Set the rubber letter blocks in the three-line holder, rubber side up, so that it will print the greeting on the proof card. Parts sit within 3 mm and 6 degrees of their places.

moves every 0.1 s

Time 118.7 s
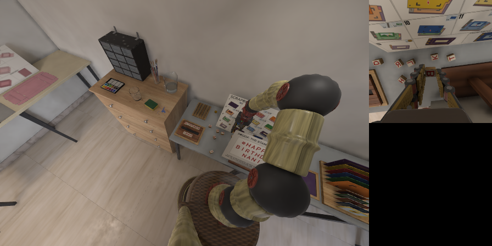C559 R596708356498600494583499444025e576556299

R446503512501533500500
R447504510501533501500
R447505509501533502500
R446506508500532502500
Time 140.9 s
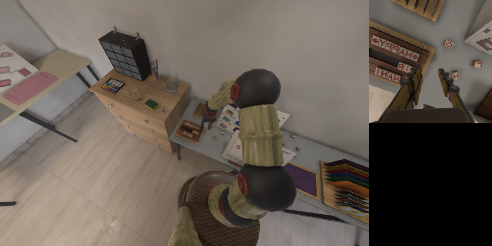C559 R546714364500600500600500492038e550558306

R534500498501545499500
R535501497501544499500
R535502496501544498500
R534502496502544498500
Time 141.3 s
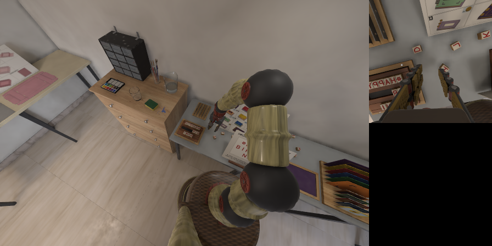C559 R559715364501600500580500439038e557558306

R534503496502544497500
R534503495501544497500
R535503494501544496500
R535503493501544496500
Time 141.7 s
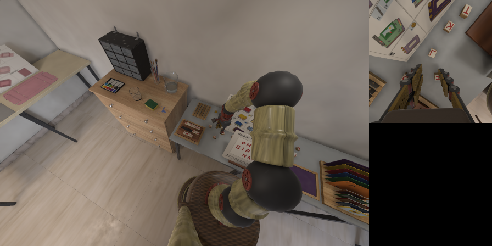C559 R575717362505600500519499402038e563560306

R535503492500544496500
R535502491500544497500
R536501491500543498500
R537500491500543498500
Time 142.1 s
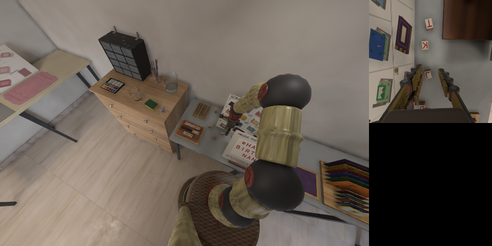C560 R588718359507600496463499407038e570562306

R536499490499543499500
R536499490500543499500
R536498489501543499500
R534499487502543500500
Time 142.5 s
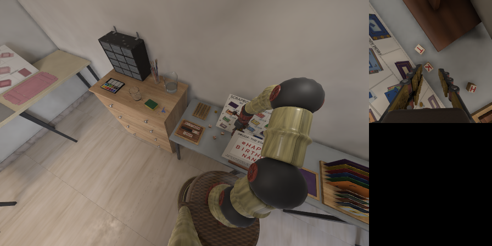C560 R605719355503600492411499454038e579564304

R531500485503542500500
R527502484504540499500
R518505484504533499500
R510508486504524499500
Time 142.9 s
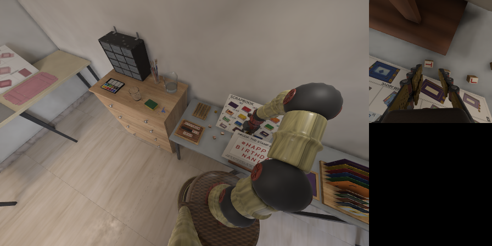C559 R616720349499600497400500510038e587564300

R504510491503513499500
R501510496501505499500
hold
R499501500
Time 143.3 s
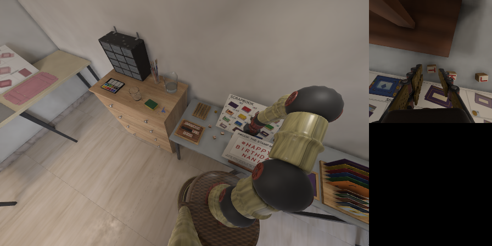C559 R617725347500600499402500522038e589566300

hold
hold
hold
R499498499
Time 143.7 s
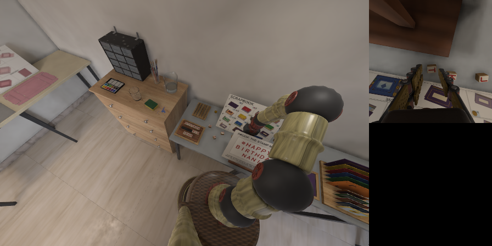C559 R617725347500600499402500522038e589566300

R498498499
hold
hold
R498499500
R498501501501500500500
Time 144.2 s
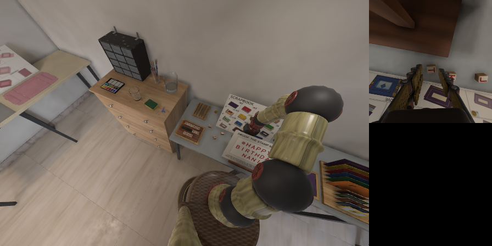C559 R617725347500600499402500521038e589566300

R497504501
R498508500
R498510499
R499509499
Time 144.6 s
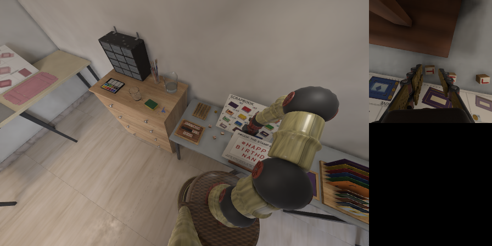C559 R616728347500600500402500521038e590569302

R499507500
R499505499
R499503498500500500482
hold
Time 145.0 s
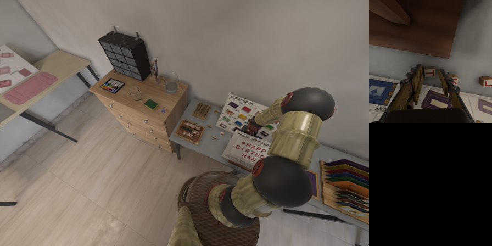C559 R616731347500600500402500521038e590571303

hold
hold
hold
hold
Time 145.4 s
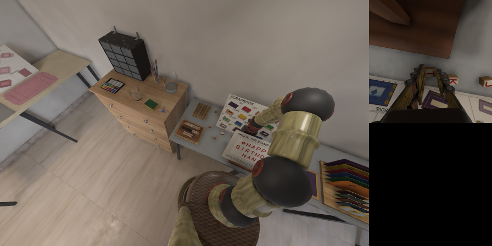C559 R616731347500600500402500521026e590571303

hold
hold
R499497499
R499491499
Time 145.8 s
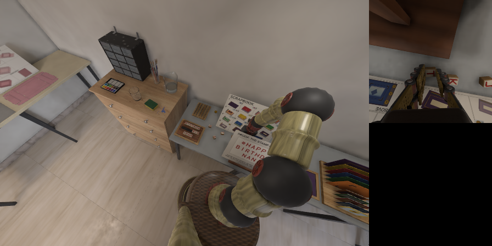C559 R616731347500600500402500521025e590571303

R499483500500499499500
R494477503500493500500
R488476507499485500500
R480480513497474500500
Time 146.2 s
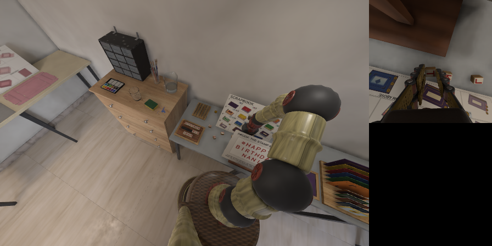C559 R614723349500600500401500511025e587565301

R472486518496466500500
R466492519497461500500
R463496517498459500500
R461499513500459501500
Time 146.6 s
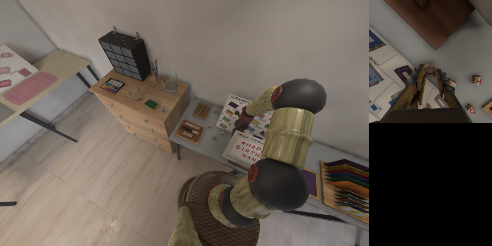C560 R601720356503600495409501458025e578564304

R461500509501459501500
R461501505502458502500
R461500502502458504500
R462499500502458505500
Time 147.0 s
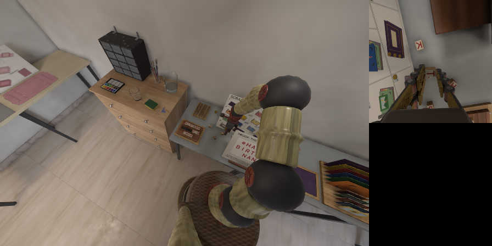C559 R585720359503600499451500413025e569563306

R464498499501458505500
R464497499501457504500
R465496499500456504500
R466494500500456503500
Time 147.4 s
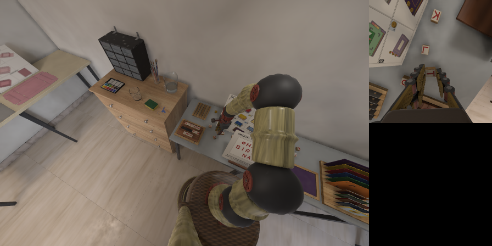C559 R569720359498600500512500401025e562561305

R467493501499456502500
R468492502499455501500
R469492503500454501500
R470491504500455501500
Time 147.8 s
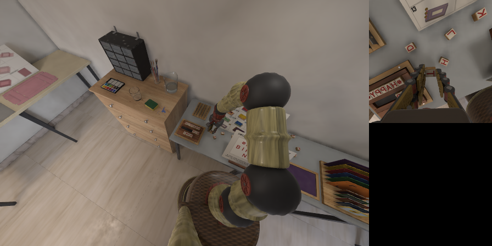C559 R555717360498600498571499429025e555560305

R470491504500455501500
R470492504501454500500
R470493505501454500500
R469494505501455501500
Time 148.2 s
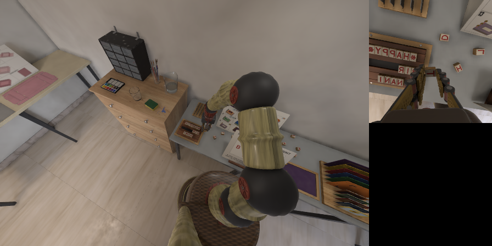C559 R542714363501600498599499488025e547559304

R469496506501455501500
R469500505501454501500
R469502505501455501500
R469505505501456501500
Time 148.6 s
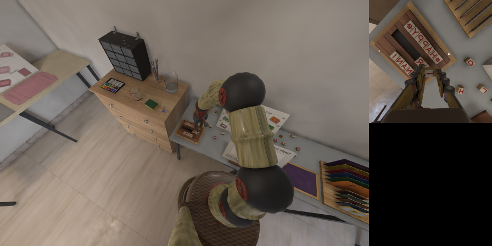C559 R529715365501600499585499552025e540560305

R470506505501459501500
R475509503500466501500
R481509503500474501500
R490510501500485501500
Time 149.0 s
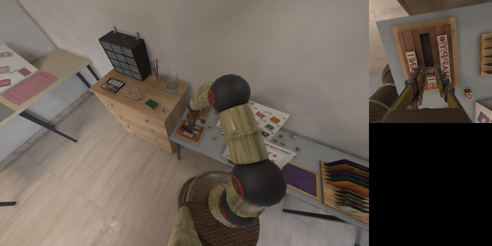C560 R518719367501600500549500587025e534564308

R497510500501494501500
R500506499
hold
R501498498500500500500
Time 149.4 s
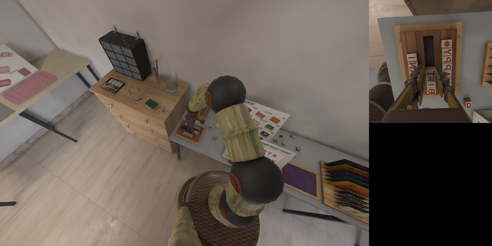C560 R517722367500600501544499590025e533566310

hold
R501499499
R502499498500499500500
R504500497499499501500
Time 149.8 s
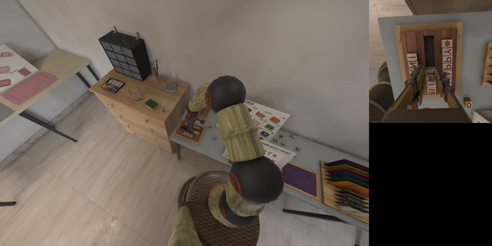C560 R517722367500600500543500590025e533566310

R503502497499499501500
R502503498
R501504499
R500504499
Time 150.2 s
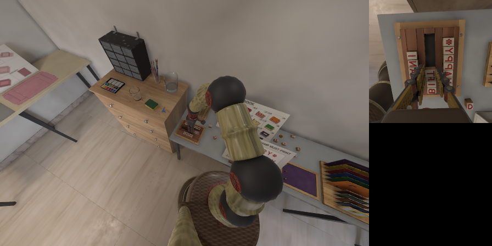C560 R517724367500600499543501590025e534567311

R500504499
R501504499
R501504499
R502504498
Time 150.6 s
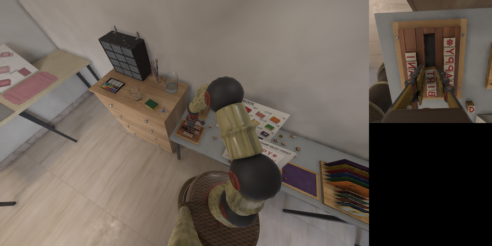C560 R517726367500600499543501590025e533569312

R502504498
R502504498
R501502498
R501500498
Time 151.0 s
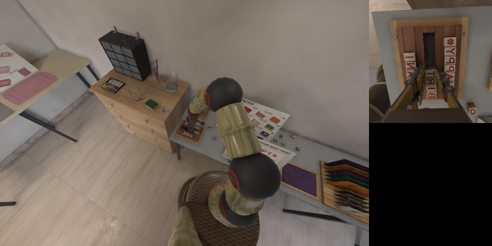C560 R518728367500600500543501590025e533570313

hold
hold
R501498499500500500500
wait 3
R501499499500500500510
R501499499500500500506
hold
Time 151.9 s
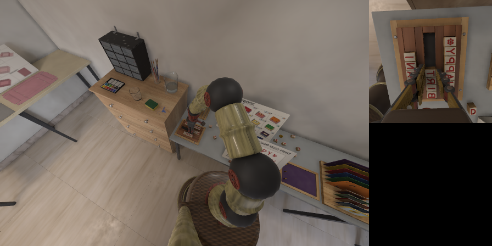C559 R518728367500600500543501590028e533570313

hold
R500497499
R500491499
R502484498500499500504
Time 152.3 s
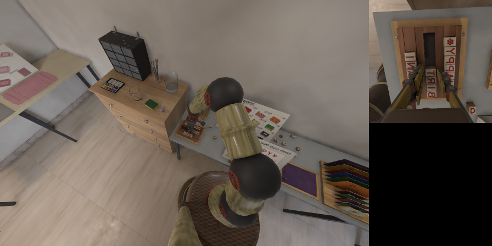C560 R518726366500600500543500590031e534569312

R509480496500497500500
R519479493500493500500
R533482490500487500500
R547487487500482500500
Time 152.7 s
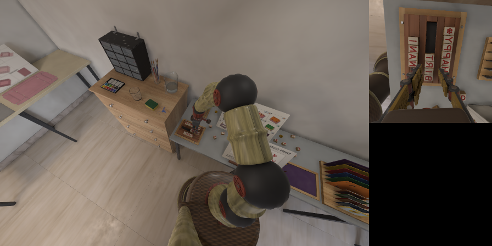C559 R528719364500600500529500596038e539563308

R556493484500478500500
R560495483500477499500
R560497482500476499500
R558499483500477499500
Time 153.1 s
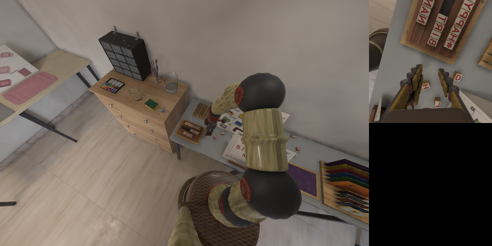C559 R552718357499600500496500600038e551559303

R550505484500480499500
R539511488500484499500
R524515493499490499500
R511515497
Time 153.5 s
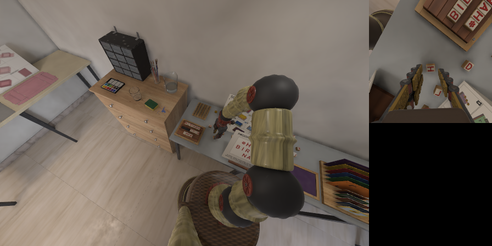C559 R566723354499600499477500597038e560561304

R503510499500499499500
hold
hold
R500498498
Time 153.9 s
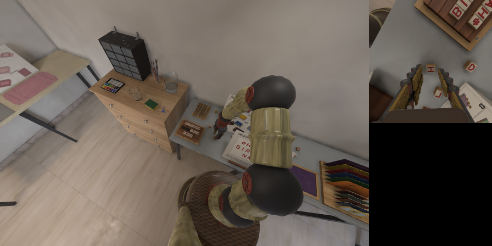C559 R566725353500600500476500597038e561563306

hold
hold
R501499499
R502499499
hold
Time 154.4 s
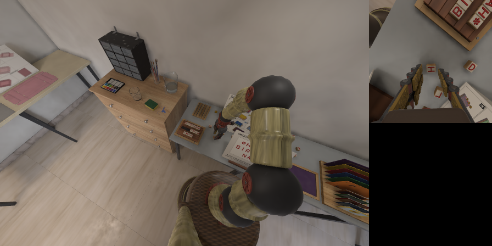C559 R566725353500600500476500597038e561563306

hold
hold
R500503500
R499508501
R499511500501501500500
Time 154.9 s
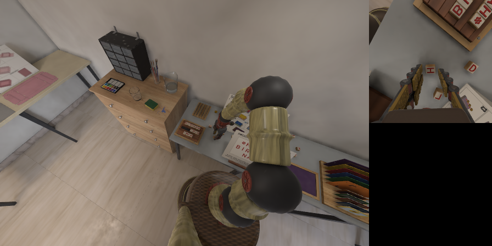C559 R566727354500600500476500597038e561564307

R499511499
R500508499
R501505499500500500482
R501502499
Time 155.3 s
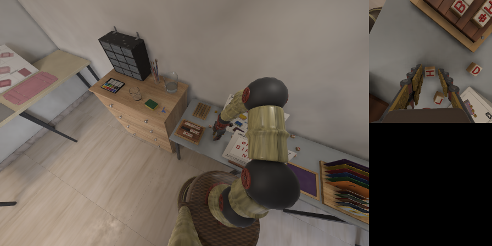C559 R566731354500600500477500597038e561567309

hold
hold
hold
hold
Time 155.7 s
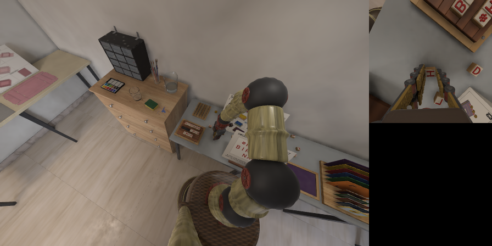C559 R566731354500600500477500597026e561567310

hold
hold
R501497499
R501491499
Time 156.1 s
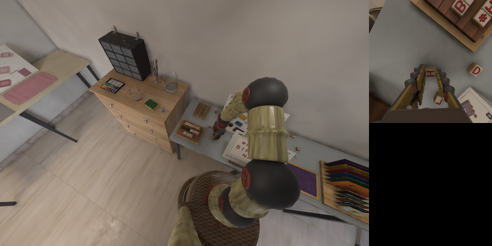C560 R566731354500600500477500597025e561567309

R499485499
R493480501500502500500
R484479504500506500500
R471480509500511500500
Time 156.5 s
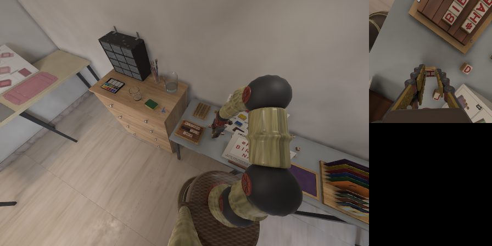C559 R561723355500600501483499599025e558562306

R459483512500515500500
R451486514500518500500
R447488515500520501500
R446490515500521501500
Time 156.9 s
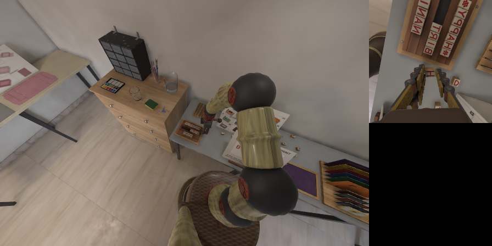C559 R543718361502600500506500600025e547560305

R446491515500520502500
R448493515500520502500
R451496514500519501500
R460503511500515501500
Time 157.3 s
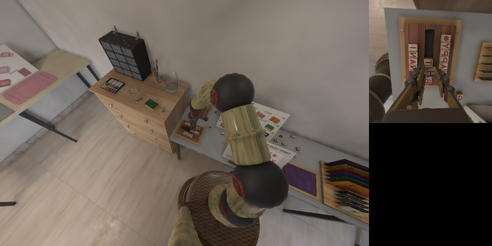C559 R519716368501600500537500593025e536562307

R471509508501511501500
R486513503501506501500
R496512501
R501507499500501501500
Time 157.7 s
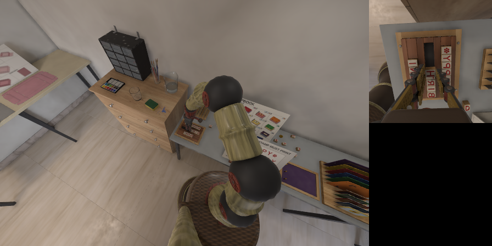C560 R513721369501600500544500590025e532566310

R501501499
hold
hold
R501499499
